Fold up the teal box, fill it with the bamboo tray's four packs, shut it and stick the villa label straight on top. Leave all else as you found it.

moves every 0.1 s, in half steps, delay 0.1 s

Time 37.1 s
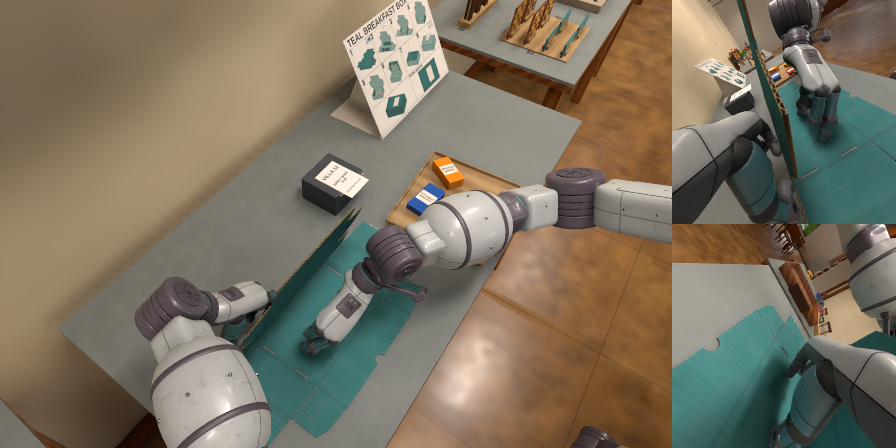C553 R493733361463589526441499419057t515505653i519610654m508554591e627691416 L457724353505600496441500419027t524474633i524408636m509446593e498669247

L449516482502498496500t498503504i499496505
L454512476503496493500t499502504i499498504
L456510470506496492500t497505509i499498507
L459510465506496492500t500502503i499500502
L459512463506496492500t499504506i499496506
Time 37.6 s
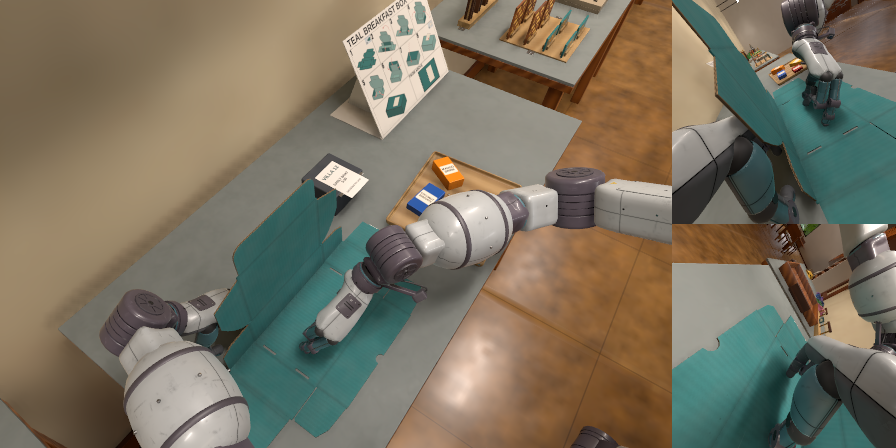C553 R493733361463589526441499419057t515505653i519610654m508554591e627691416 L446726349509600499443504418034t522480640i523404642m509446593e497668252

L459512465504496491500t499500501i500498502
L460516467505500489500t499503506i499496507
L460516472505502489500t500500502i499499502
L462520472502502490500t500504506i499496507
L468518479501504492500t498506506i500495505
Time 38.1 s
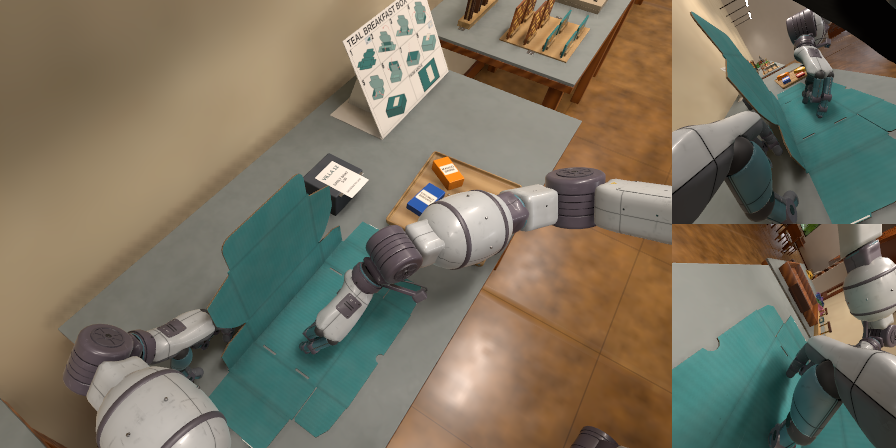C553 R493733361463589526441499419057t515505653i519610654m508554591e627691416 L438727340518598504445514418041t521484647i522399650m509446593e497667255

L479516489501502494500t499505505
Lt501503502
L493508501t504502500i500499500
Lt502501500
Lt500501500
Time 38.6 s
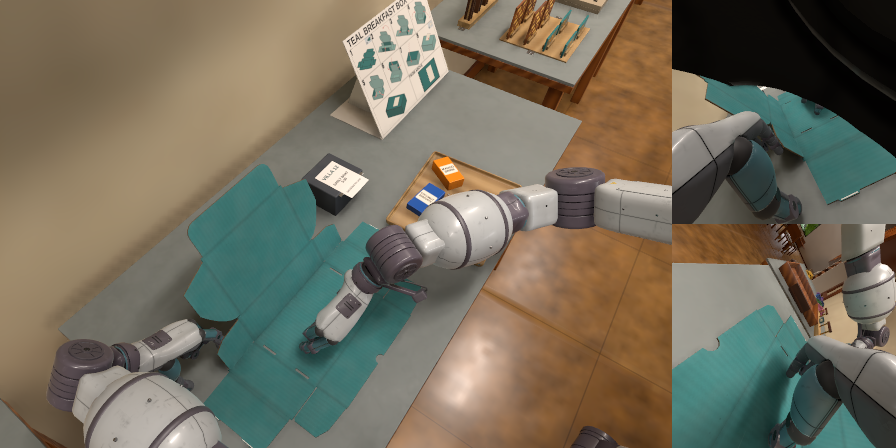C553 R493733361463589526441499419057t515505653i519610654m508554591e627691416 L434729337522597505445517418050t522490653i521394655m509446593e497666261

hold
Lt499500500
L492510503
L489514504
hold
L493512506
hold
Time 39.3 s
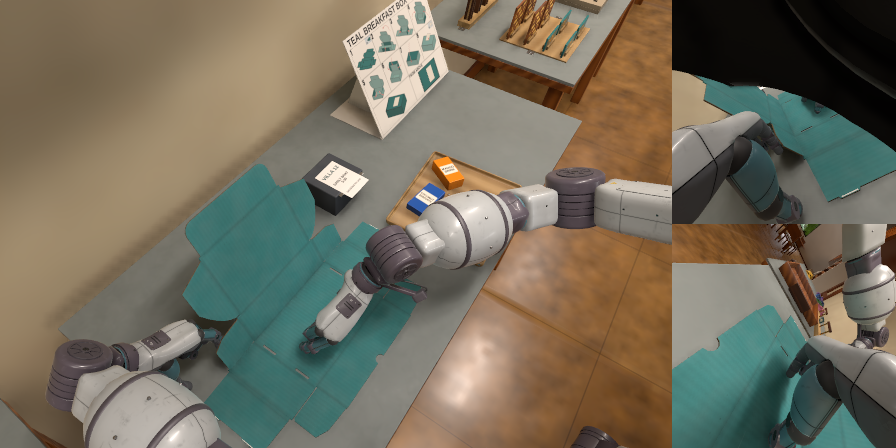C553 R493733361463589526441499419057t515505653i519610654m508554591e627691416 L434729337522597505445517418051t521491653i521393655m509446593e497666262

hold
Li500501500
L496506498
L509502484500500500500e500504450
L521498472501500503500e500512415
L529496464e506514400
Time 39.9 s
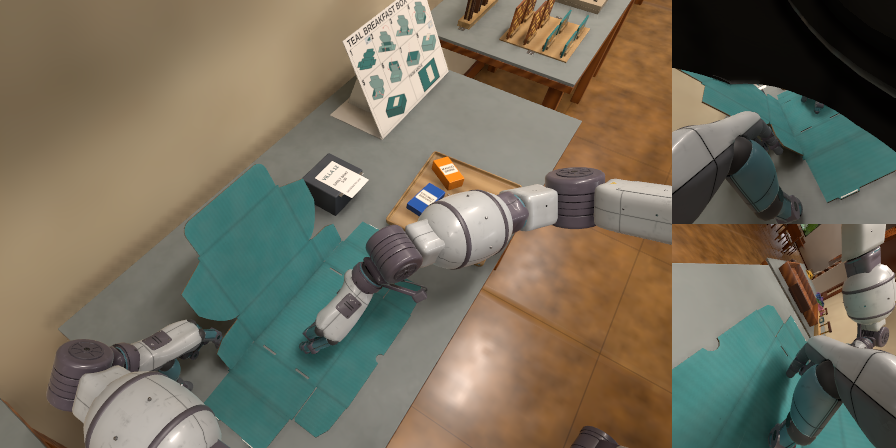C553 R493733361463589526441499419057t515505653i519610654m508554591e627691416 L435729336522597505445516418050t521491653i521394654m509446593e497666259

L536498468504500502500i501500500e511514404
L542500474506500502500
L547500483507500505500
L557500494507502505500
L562496507507502505500
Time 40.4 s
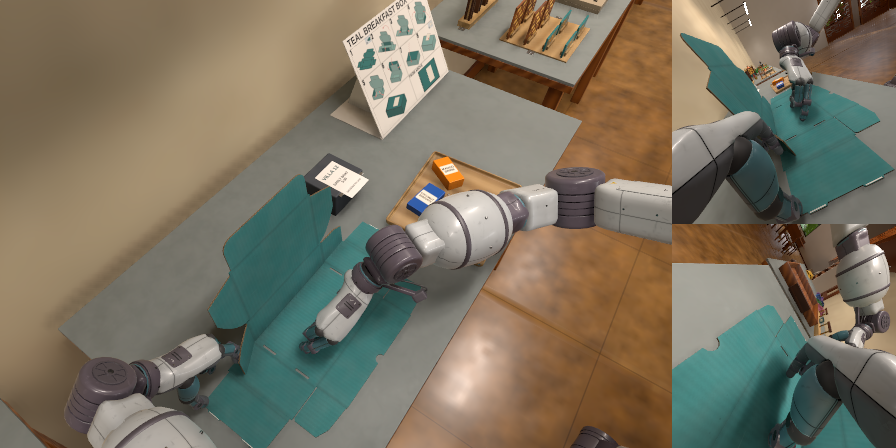C553 R493733361463589526441499419057t515505653i519610654m508554591e627691416 L445727329517598507444516419050t521491653i521394654m509446593e499669235

L560492528508500506500
L549488548508500508500
L531488564507500505500e498502506
L516492573505502504500i500499500
L502498571
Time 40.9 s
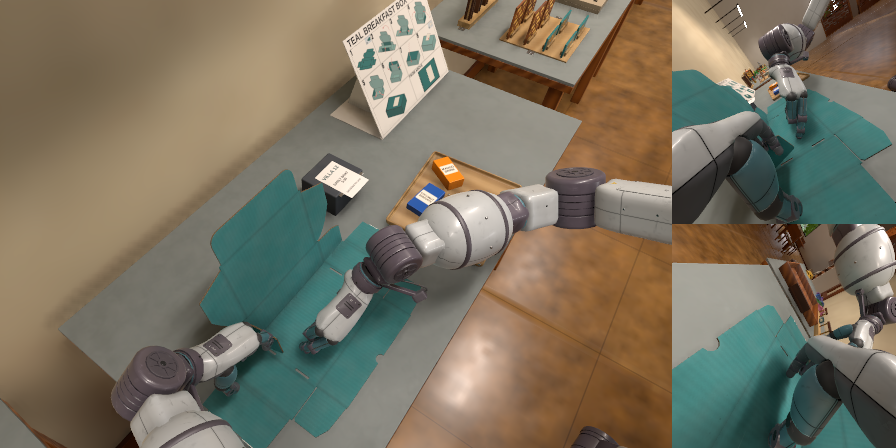C553 R493733361463589526441499419057t515505653i519610654m508554591e627691416 L459723336510599512443516420050t521491653i522394655m509446593e502670225

R497540507 L495502552i500498500
R500518509498500495500 L491500507
R506496507495504496500t506504501i502496501 L497492462
R521486502491516496500t506507501i502491501m500500498 L522484435
R538480497486528498500t506513500i502484500m500500496 L550484441499498502500t500502500i499497500e518476414
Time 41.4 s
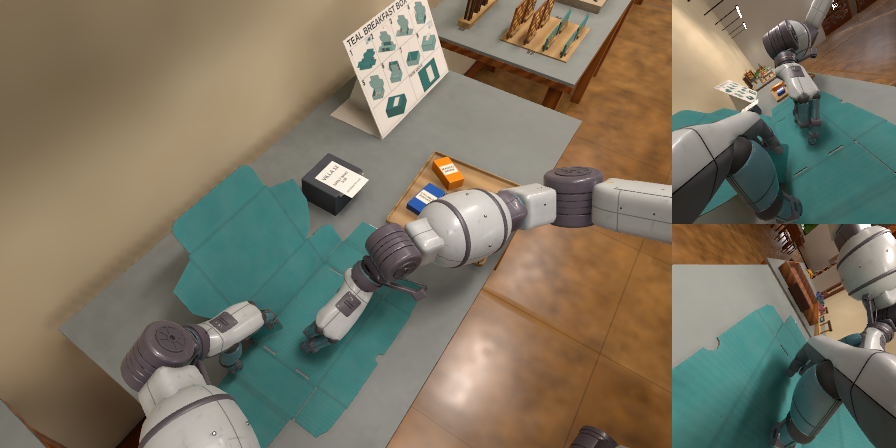C553 R493732361465590526440499420055t516507653i521611654m508554591e627691417 L459722343510599513442516420051t521491653i522393655m509446593e501670228

R549482493483534499500t503521499i502479499 L562490479497498507500e512480442
R548486495483536499500t501497500i500504500m500500499 L557500520495500511500i500499500e504490480
R544494495483536499500m500500505 L548512549494500513500t500504500i500497500
R542496499486536498500t499490500i499510500 L540514554494500515500t500503500i500498500
R543496497486534498500 L540512554495500515500t500505500i500495500
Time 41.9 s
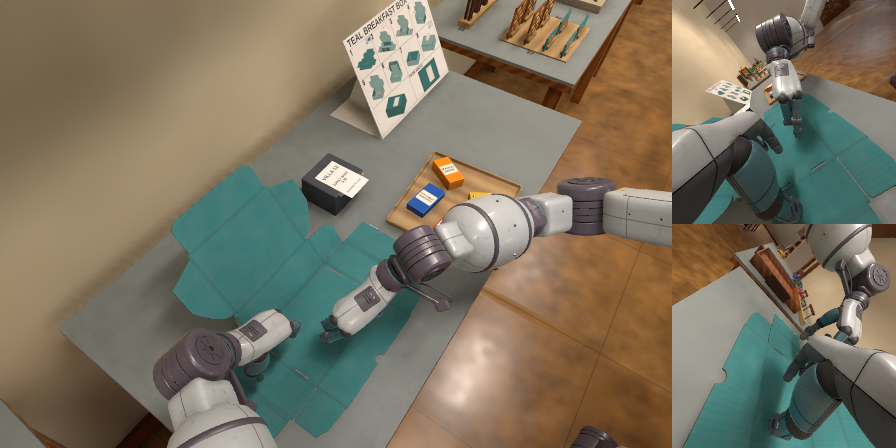C553 R504728360472594522420490441043t522515654i522602655m508554589e637699416 L472720340502599511442510419055t521493653i521390655m509446593e503667218

R546492494486534498500t500501498i500498498 L540506552495500515500t500502500i500498500
R547492492485534500500t500502498i500499500 L543508551495498515500t500505500i500496500
R544494493486536498500t500508499i500493500m500500498 L538516549494498513500t500503500i500498500
R544498495484536497500t500499499i500499496m500500501 L524534535496500509500t500504500i500496500
R539500495484534497500t500501494i500498492m500500501e530532476 L514544519498500506500
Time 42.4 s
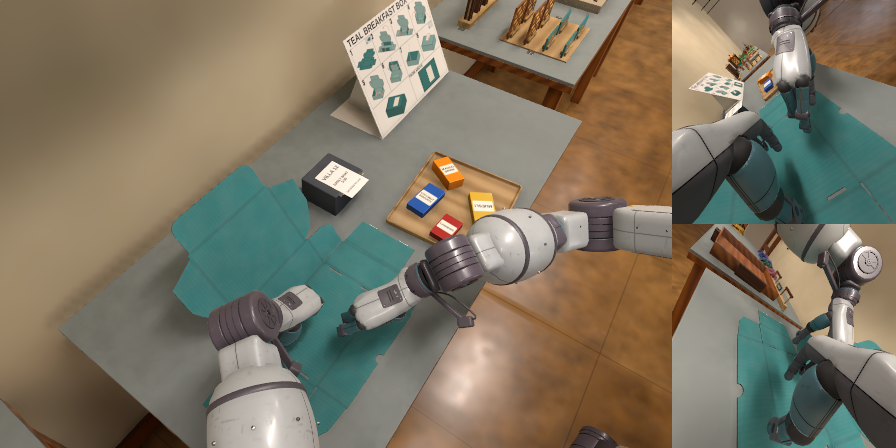C553 R516726358479596517406485469042t522515652i522601654m508554592e647709411 L481722353489599506442498419064t521500653i521385655m509446593e502670225

R534510493482532496500t501500493i501500492e531532474 L505534504
R526516491479530498500t500501494i501498492e527534468 L500510500502500501500
R520528489476530496500t501503492i501498494e528540462 L500502500
R513536490475528498500t500507497i500495499m500500498
R508542491473526497500t500501498i500500499m500500499
